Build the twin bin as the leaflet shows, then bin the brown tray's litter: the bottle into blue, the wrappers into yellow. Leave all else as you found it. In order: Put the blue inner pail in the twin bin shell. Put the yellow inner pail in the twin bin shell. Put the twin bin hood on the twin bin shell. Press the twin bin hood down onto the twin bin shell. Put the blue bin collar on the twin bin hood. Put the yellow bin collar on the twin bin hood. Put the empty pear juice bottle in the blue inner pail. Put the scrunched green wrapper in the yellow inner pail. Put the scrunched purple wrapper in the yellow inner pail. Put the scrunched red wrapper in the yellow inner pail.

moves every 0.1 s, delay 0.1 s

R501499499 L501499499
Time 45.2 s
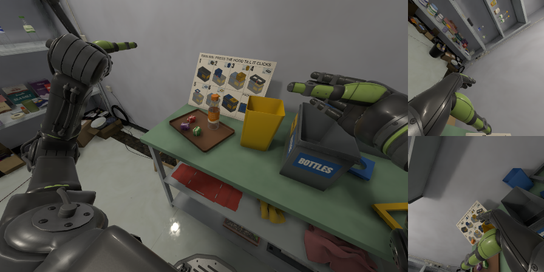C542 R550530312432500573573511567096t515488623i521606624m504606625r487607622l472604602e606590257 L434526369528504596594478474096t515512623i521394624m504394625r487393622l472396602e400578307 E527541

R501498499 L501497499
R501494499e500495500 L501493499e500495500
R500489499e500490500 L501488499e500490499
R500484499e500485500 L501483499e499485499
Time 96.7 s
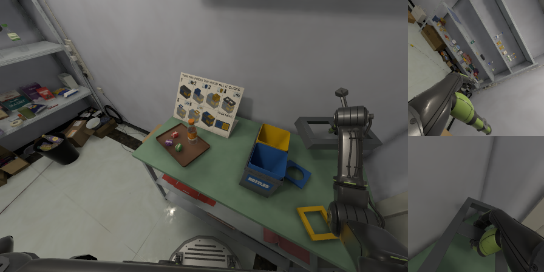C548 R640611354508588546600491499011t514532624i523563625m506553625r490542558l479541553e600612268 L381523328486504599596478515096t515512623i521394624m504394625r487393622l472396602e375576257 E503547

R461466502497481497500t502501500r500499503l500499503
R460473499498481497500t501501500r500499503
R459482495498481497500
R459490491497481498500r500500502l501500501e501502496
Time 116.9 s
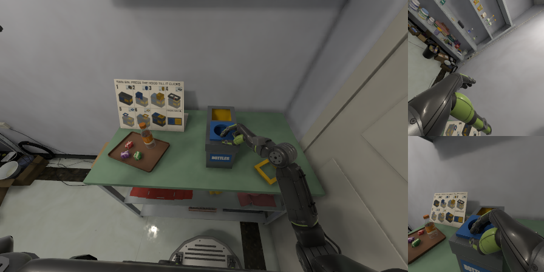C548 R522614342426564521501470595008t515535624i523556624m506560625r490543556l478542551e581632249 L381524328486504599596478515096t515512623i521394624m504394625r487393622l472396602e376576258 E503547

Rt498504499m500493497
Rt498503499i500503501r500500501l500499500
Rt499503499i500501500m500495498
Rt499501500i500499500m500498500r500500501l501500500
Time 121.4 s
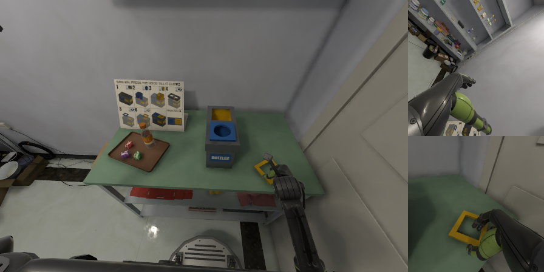C548 R576654324481591537587498549038t515520624i524573625m506573625r490541566l478539559e575636222 L381523328486504599596478515096t515512623i521394624m504394625r487393622l472396602e376576258 E503547

R497520510500500501500t500504500i500495500m500495500
R498518504i500495500m500495500
R500512500t500504500i500495500m500495500
R501506499t500504500i500495500m500495500
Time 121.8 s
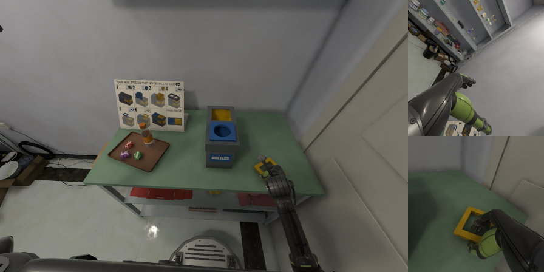C548 R574662328480591537587499550028t515524624i524567625m506567625r490541566l478539559e574636223 L381524328486504599596478515096t515512623i521394624m504394625r487393622l472396602e376576258 E503547

Rt500504500i500495500m500495500
Rt500504500i500495500m500495500
Rt499504500i500495500m500495500
Rt499504500i500495500m500495500
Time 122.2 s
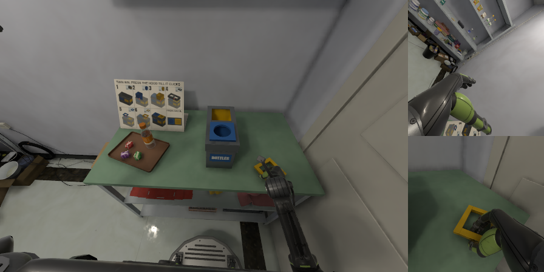C548 R574663328480591537587499550017t516529624i524560625m506561625r490541566l478539559e574636223 L381524328486504599596478515096t515512623i521394624m504394625r487393622l472396602e376576258 E503547

Rt500502500i500495500m500495500
Rt500503499i499498499m500499499
Rt501509497i499497498m500498498r500500499l501500499
Rt501515495i498495497m500496497r500500497l501500497
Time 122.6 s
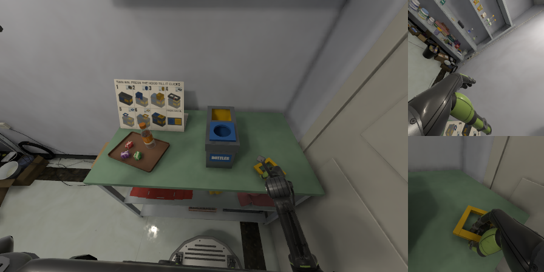C548 R574663328480591537587499549014t515529625i524558626m506558625r490541566l478539559e574636223 L381524328486504599596478515096t515512623i521394624m504394625r487393622l472396602e376576258 E503547

Rt501515496i499493498m500494498
Rm499493497r500500497l501500497
R501490499r500500497l501500498
R501475499l500500498
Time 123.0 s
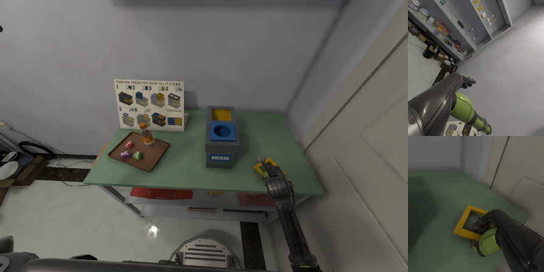C548 R574663328480591537587499549012t515531624i524558626m506559625r490541562l479539556e574636223 L381524328486504599596478515096t515512623i521394624m504394625r487393622l472396602e376576258 E503547

R501466500i498493497r500500497l500500498
R501465500e506500513
R501475499m500494497r500501497l500501498
R501489499
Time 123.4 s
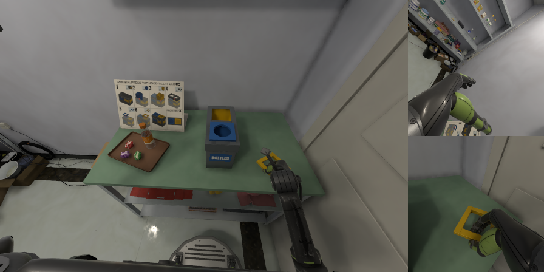C548 R575649328480591537587498549012t515531624i523558625m506558625r490541559l479539554e575636227 L381524328486504599596478515096t515512623i521394624m504394625r487393622l472396602e376576258 E503547

hold
Rr499501498l500501499
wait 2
R495486508500496500500
R490472517500492500500
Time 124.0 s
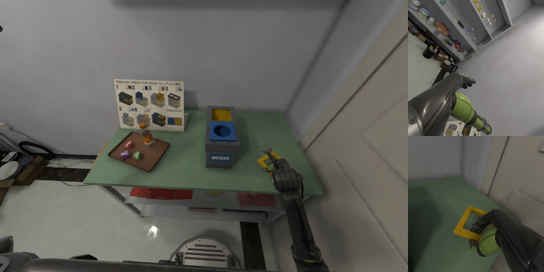C548 R574648328480591537587499549012t515531624i523558625m506558625r490542556l478541551e575636228 L381524328486504599596478515096t515512623i521394624m504394625r487393622l472396602e376576258 E503547

R487463524501490500500
R486461526501490501500
R485459527500489501500
R484459527500489500500
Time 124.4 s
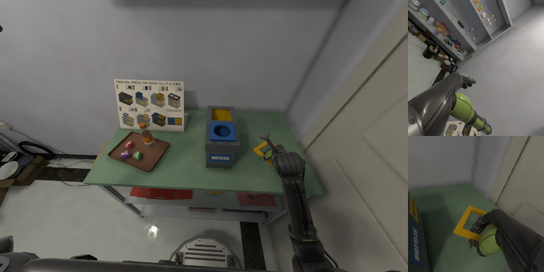C548 R568634337475590535580499561012t515531624i523558625m506558625r490542556l478541551e576634244 L381524328486504599596478515096t515512623i521394624m504394625r487393622l472396602e376576258 E503547

R484458527501489500500e501482548
R484458527501489501500e501479546
R485459527500489501500e506474545
R483460527500489501500e509470542
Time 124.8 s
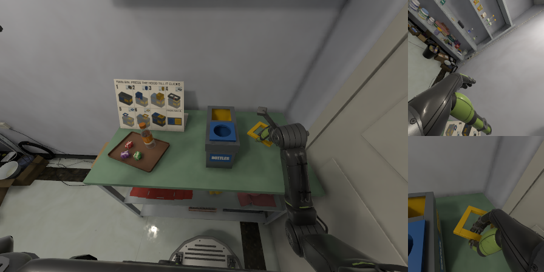C548 R561617349469590530568499573012t515531624i523558625m506558625r490542556l478541551e576627264 L381524328486504599596478515096t515512623i521394624m504394625r487393622l472396602e376576258 E503547

R480465527501487501500e503472537
R476471527501484501500e496475532
R471482525501483501500e500478524
R469491522501483502500e501482517
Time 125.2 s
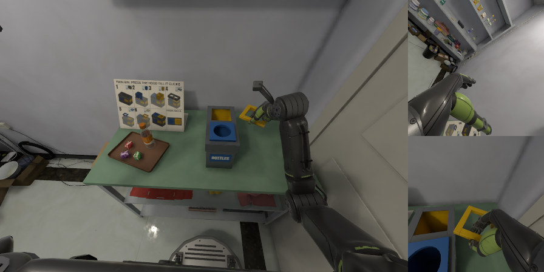C548 R551602361462590523552500585012t515531624i523558625m506558625r490542556l478541551e577615281 L381524328486504599596478515096t515512623i521394624m504394625r487393622l472396602e376576257 E503547

R468502519501482502500e496490511
R467508517502482502500e496492509
R466513515501482501500e499492507
R468514514501483501500e496492507
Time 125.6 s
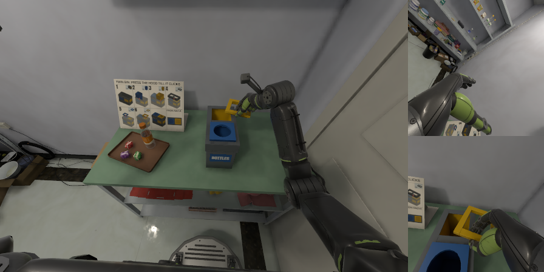C548 R536602370456589513528500596012t515531624i523558625m506558625r490542556l478541551e576608287 L381523328486504599596478515096t515512623i521394624m504394625r487393622l472396602e376576257 E503547

R473512511501486502500e497493506
R481509508501490502500e501493505
R491505504501494501500e502495503
Re501499501
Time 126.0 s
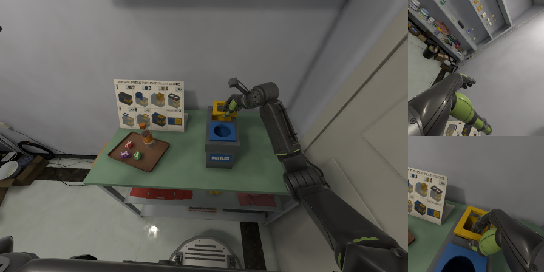C548 R524607375453588503507500600012t515531624i523558625m506558625r490542556l478541551e576605290 L381524328486504599596478515096t515512623i521394624m504394625r487393622l472396602e376576257 E503547

hold
hold
R499502499499501497500
R498505500498501494500
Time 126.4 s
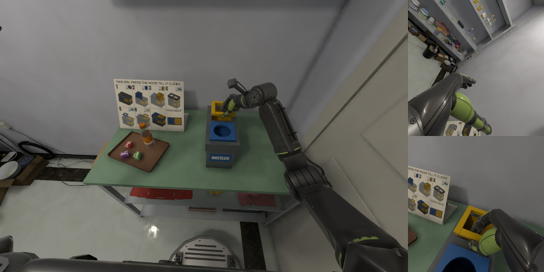C548 R523607375452588503505500600012t515531624i523558625m506558625r490542556l478541551e576604290 L381523328486504599596478515096t515512623i521394624m504394625r487393622l472396602e376576257 E503547

R498504500498500493500
R499504500498500494500e501490506
R500505499e505492504
R501505499e505496501
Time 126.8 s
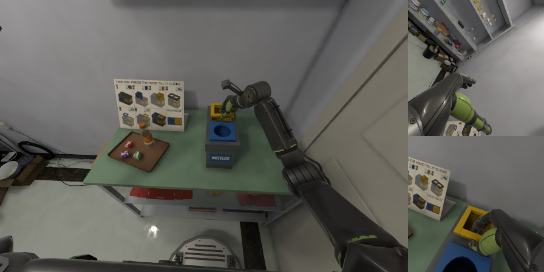C548 R522610375461592500506502600012t515531624i523558625m506558625r490542556l478541551e575602292 L381524328486504599596478515096t515512623i521394624m504394625r487393622l472396602e376576257 E503547

R500505500
R499504502
R498503502501500501500
R499502501502500502500
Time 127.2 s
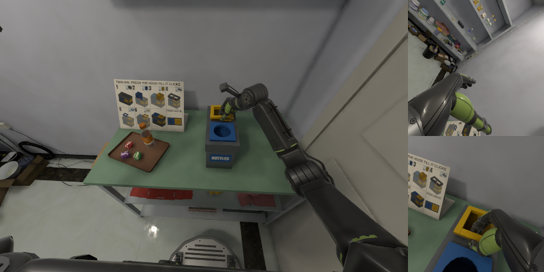C548 R522613376461592500506502600012t515531624i523558625m506558625r490542556l478541551e576601292 L381524328486504599596478515096t515512623i521394624m504394625r487393622l472396602e376576257 E503547

R501502500504500503500
R502502498505500503500
R503502496504500503500
R504501495502500503500
